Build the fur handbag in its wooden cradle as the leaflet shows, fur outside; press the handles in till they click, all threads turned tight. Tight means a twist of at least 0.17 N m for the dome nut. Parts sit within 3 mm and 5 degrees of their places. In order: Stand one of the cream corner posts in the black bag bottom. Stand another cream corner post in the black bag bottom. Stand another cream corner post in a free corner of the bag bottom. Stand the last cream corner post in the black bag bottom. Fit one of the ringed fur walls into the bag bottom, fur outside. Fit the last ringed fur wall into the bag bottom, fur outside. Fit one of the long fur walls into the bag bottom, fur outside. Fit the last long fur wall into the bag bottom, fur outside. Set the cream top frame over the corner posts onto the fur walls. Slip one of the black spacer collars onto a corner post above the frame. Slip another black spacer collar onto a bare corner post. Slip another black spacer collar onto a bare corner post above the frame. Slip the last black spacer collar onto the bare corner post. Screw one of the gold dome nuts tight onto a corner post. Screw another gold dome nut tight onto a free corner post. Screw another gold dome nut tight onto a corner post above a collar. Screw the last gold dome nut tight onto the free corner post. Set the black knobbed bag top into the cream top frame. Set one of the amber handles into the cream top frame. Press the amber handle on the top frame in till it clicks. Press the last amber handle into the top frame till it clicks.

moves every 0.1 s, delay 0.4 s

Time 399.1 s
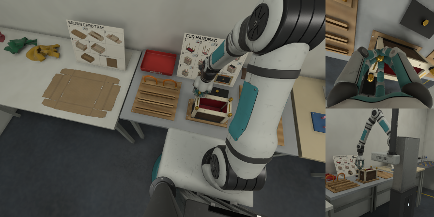C567 R554696361500600500566500425015t500485646i513492646m510512645r494514646l486495646e552545310

Rt500498499i502500499m501502499r497502499l497499499
Rt500494499i508500499m503506500r494505500l493497499
Rt500492500i510500499m504507501r493505500l492497500
Rt500495501i507501501m502506502r494503501l494497501
Ri503501501m500503501
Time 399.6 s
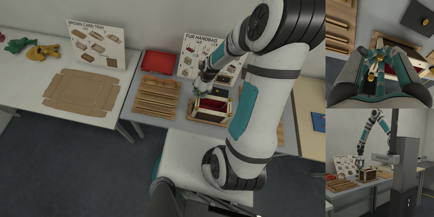C566 R554696361500600500566500425020t500482647i515491647m512513645r494516646l484496647e552545310

hold
hold
hold
R501493499
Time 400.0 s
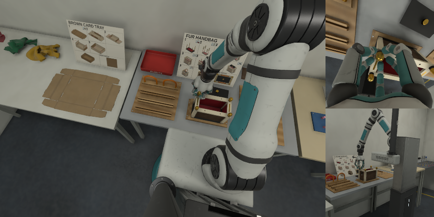C566 R554696361500600500566500425033t500475646i523491646m515519646r487520646l477493646e552545310

R501486499
R501478499
R503475500500499500500t500501500i499501500m500499500r500499500l501500500
R512482505500495500500
R522493510500491500500
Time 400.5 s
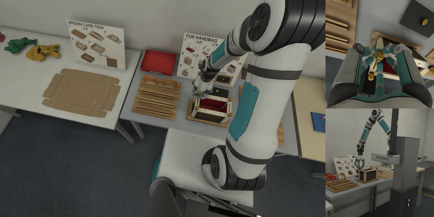C567 R554694361500600500566500425034t500475647i524492647m515521646r486521646l476492647e552544309

R534505517500487500500
R543515522500483500500
R548523523500481500500
R548527523501481500500
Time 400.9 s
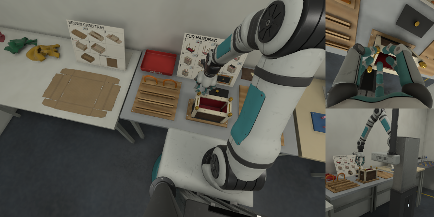C566 R557686363500600500570500428033t500476647i523493647m515520646r486520646l476492647e553540304

R547532522501481500500
R544535521501482499500
R535536517501485499500
R525533512501489499500
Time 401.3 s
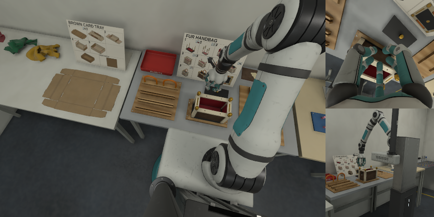C566 R576694372500600500586500448033t500476647i523493647m515520646r486520646l477492647e561547312

R514525506501494499500
R506516502
R502507500
R501501499500500500500
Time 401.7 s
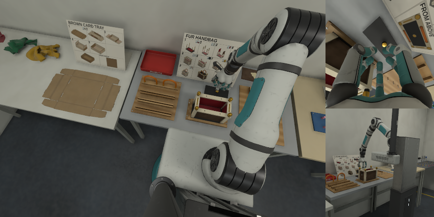C567 R592710380499600500596500471033t500476647i523493647m515520646r486520646l477492647e572562322

hold
hold
hold
hold
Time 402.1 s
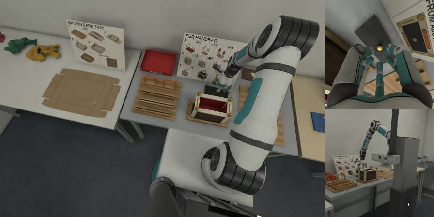C567 R595716382500600500597500474033t500476647i523493647m515520646r486520646l477492647e575569326

R499499500
hold
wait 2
R500504498
R500509498
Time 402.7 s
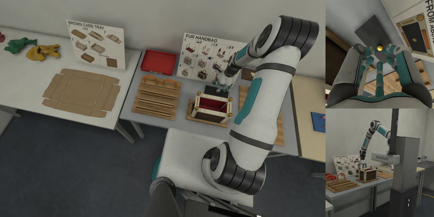C567 R595716382500600500597500474033t500476647i523493647m515520646r486520646l477492647e575570326

R500515499
R500519499500499500500
R500521498
R500520498
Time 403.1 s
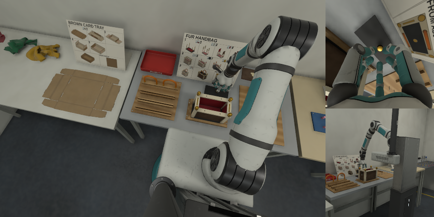C566 R595717382500600500597500474033t500476647i523493647m515520646r486520646l477492647e575570327

R500515498
R501509499
hold
hold
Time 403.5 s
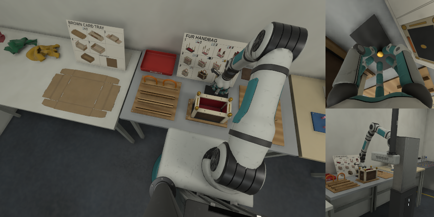C567 R595726381500600500597500475033t500476647i523493647m515520646r486520646l477492647e576576329

R500499499t500503500i498500500m499499500r501499500l502501500
Rt500506500i495501500m497497500r503496500l505502500
hold
Rt500506500i495502500m497496500r503496500l505502500
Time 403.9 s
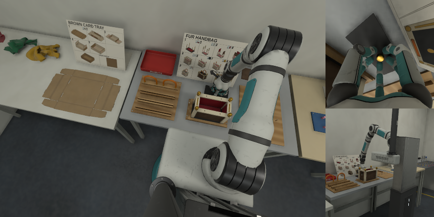C567 R595729381500600500597500475033t500476647i523493647m515520646r486520646l477492647e577580331

Rt500506500i495502500m497496500r503496500l505501500
Rt500506500i495502500m497496500r503496500l505501500
Rt500506500i494502500m497496500r503496500l506502500
Rt500501499i499500499m500500499r500499500l506502500
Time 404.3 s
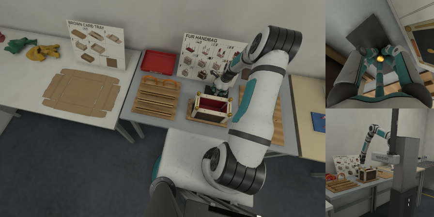C567 R595729381500600500597500475024t500481647i519494647m512518646r488517647l481494647e577580331

Rt500504498i496501498m499497499r502498499l502501499
Rt500510495i488504493m493490494r507490494l510503494
Rt500516491i480506488m488483489r512484488l517506488
Rt500518489i476508484m485480485r514480484l522507484
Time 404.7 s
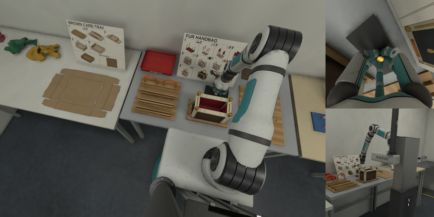C567 R595729382500600500597500475017t500486648i516495648m510515648r490514648l485495648e577580331

Rm486480485l521507485
Ri477507485r514481485
hold
hold
R500493499
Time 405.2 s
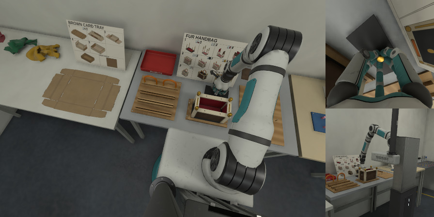C567 R595730381500600500597500475015t500488647i514496647m510514647r491513647l487496646e577580331

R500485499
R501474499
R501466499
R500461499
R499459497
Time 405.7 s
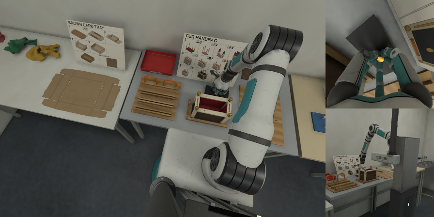C567 R595728381500600500597500475014t500488647i514496647m510514647r491513647l488496646e577579331

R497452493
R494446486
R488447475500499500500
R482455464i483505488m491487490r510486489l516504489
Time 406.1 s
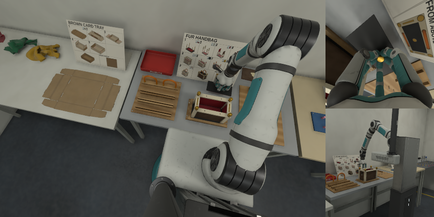C567 R595713381500600500597500475014t500488647i514496647m510514647r491513647l488496646e575569326

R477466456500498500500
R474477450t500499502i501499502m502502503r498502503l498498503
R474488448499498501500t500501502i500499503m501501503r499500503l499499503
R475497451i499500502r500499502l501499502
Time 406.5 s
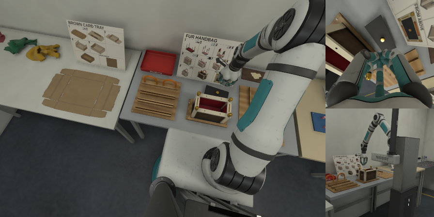C567 R591691374500600501597500476003t500492645i509498644m506508643r494508644l492498643e570552314

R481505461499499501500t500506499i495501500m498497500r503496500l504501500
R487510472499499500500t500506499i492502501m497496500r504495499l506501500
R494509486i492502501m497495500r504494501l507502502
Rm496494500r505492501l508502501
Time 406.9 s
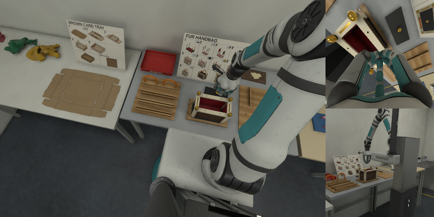C566 R579683353500600501598500478008t500490647i511497647m508511646r493511647l489497647e563537298

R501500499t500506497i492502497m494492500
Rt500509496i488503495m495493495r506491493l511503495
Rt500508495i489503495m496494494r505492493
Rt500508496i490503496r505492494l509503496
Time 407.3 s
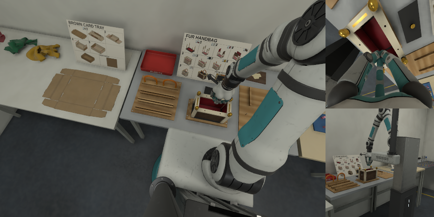C566 R574686343500600500598500479006t500490649i510498651m507510649r494510650l490498651e561535294

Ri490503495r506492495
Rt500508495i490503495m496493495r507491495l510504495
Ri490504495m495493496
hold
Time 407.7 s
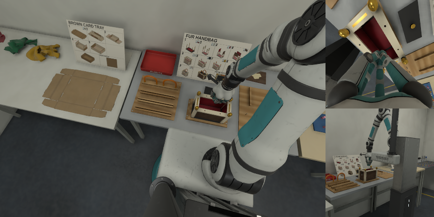C566 R574686344500600500598500479005t500491649i509498651m506509649r494509650l491498651e561535294

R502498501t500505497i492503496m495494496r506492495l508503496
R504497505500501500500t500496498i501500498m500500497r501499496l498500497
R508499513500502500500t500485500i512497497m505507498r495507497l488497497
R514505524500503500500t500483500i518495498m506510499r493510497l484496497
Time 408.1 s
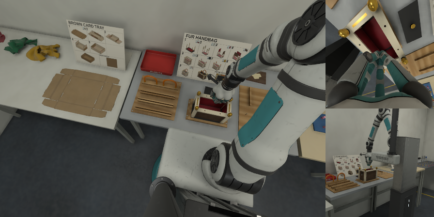C566 R574686344500600500598500479005t500491648i509498651m507510648r495509650l491498651e561535294

R520512534500504500500t500489499i515496498l486497497
R524518542500505500500i508497499l492497499
R526523545501506500500i502499498m502502500r497503500
R526527545501506500500
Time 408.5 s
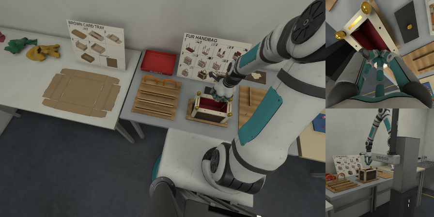C566 R577686348500600500597500477015t500482648i513497649m509512646r493512648l487497648e561536296

R522528539501505500500
R517528530501504500500i500499500
R512528518501503499500t500501500i499499500m501500500r499500500l501499500
R506529507
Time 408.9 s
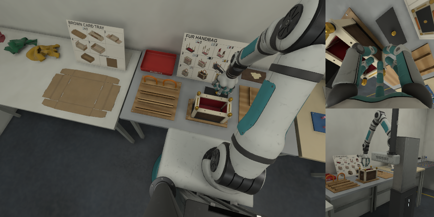C566 R587695366500600499595500470031t500475646i524494647m513519647r488519647l476494647e568547309

R501526501
R500519499
R500511499
hold
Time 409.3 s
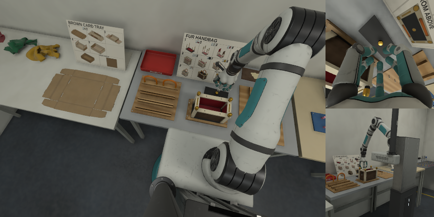C567 R594708378500600499593500464032t500476646i523493647m514519647r487519647l477493647e573561321

hold
hold
R500503500
R501508500
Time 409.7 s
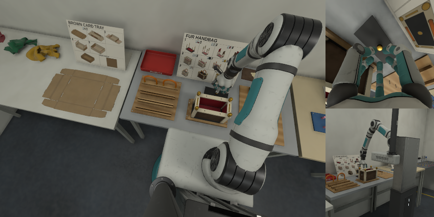C567 R594716378500600500593500464032t500476646i523493646m514519647r486519647l477493647e575568325

R501515500500500501500
R501520500
R500521500
R500519499
R500514499
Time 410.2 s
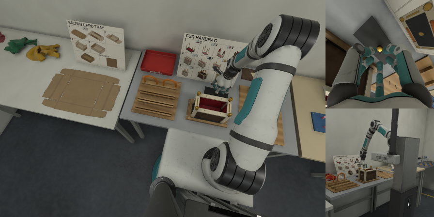C566 R594718379501600500593500464032t500476646i523493646m514519647r486519647l477493647e575569326

R500509499
R500503499
R500501499
hold
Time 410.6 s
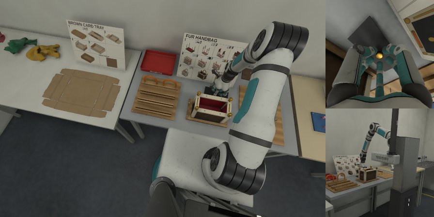C567 R594727379500600500593500464032t500476646i523493646m514519647r486519647l477493647e576576329

Rt500501500i499500500m499498500r501498500l502501500
Rt500504500i496501500m497496500r503496500l505502500
Rr503496500l505502500
Rt500504501i495501500m497496500r503495500l506502500
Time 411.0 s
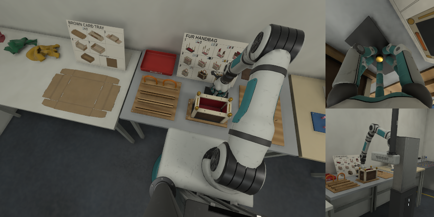C567 R594729379500600500593500464032t500476646i523493646m514519647r486519647l477493647e577578330

Rt500504501i495502500m496496500r503495500l506502500
Rt500505500i495502500m497496500r503495500l506502500
Rt500506499i495502500m496495499r500499499l501500499
Rt500506499i495502500m499499499
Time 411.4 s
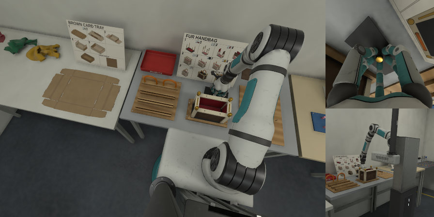C567 R594729379500600500593500464025t500479646i520493647m512517647r488517647l481494647e577579330

Rt500506497i492503496m494492495r506491495l511504495
Rt500510494i486504491m491486490r512485490l518506490
Rt500510493i485504489m489484489r513483489l519507489
Rr511485490
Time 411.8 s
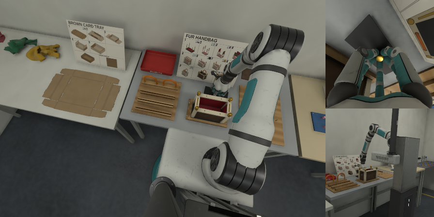C567 R594729379500600500593500464017t500484647i516495647m510513648r490514648l484495648e577578330

Ri485505490m489486490l516507490
Rm489487490
hold
R501498499
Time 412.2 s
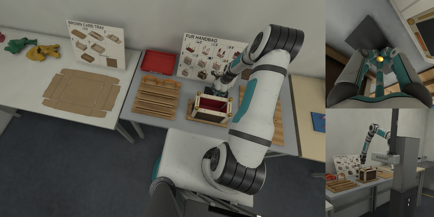C567 R594729379500600500593500464015t500485646i515495647m510512647r491512647l486495647e577579330

R501493499
R500486499
R500475499
R500466499
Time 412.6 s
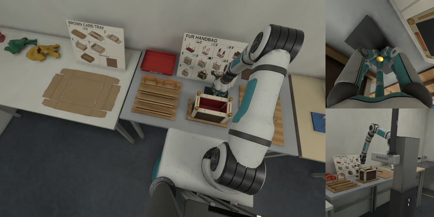C567 R594729379500600500593500464014t500485646i515495646m510512647r491512647l486495647e577579330

R500462499t500512493i483507489m487485488r511484488l519507488
R500461497t500514492i481507488m486484487r512482487l521508487
R498454494500499500500t500515491i479508486m484482485r513480485l522509485
R495448488
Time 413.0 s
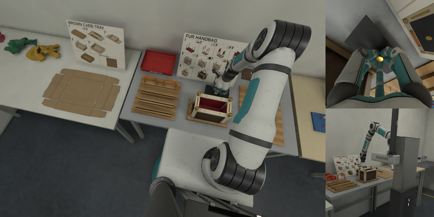C567 R594722379500600500593500464014t500485646i514495646m510512647r491512647l486495647e576574328

R489447479500498500500
R484451470499497500500
R480460461499497500500
R476471454500496501500
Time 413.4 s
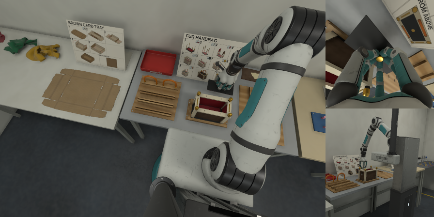C567 R593703377500600501594500465014t500485646i514495646m509512647r491512647l486495647e573561321

R474484450500496501500
R475495451499496500500
R480506461499496500500
R486514473
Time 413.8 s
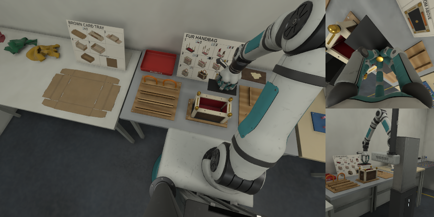C566 R585684364500600501595500469014t500485646i514495646m509512647r491512647l486495647e566543305

R493516486499499501500
R499513495
R501507498
hold
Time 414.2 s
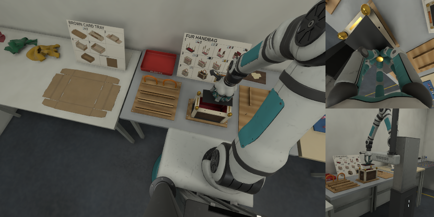C566 R575683346500600501597500475014t500485646i514495646m509512647r491512647l486495647e561535293

hold
hold
R501503499499503499500
R501507499499506498500
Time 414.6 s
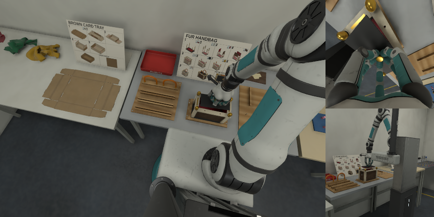C566 R574689343499600500597500475014t500485646i514495646m509512647r491512647l486495647e561536296

R500510499499505499500
R500511499499503499500
R501509499500502499500
R501506499
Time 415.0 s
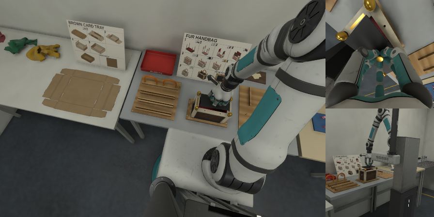C566 R574690343500600499596499472014t500485646i514495646m509512647r491512647l486495647e561537297

R500505498
R500505499
R501504499
R501503499
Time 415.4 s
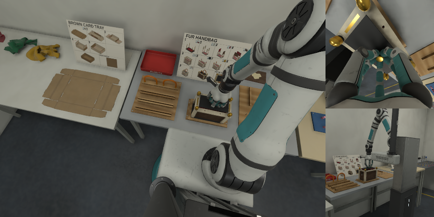C566 R574694343502600498595498468014t500485646i514495646m509512647r491512647l486495647e562540301

R500502499
hold
Rt500514492i480509486m483482484l522509485
R501499498
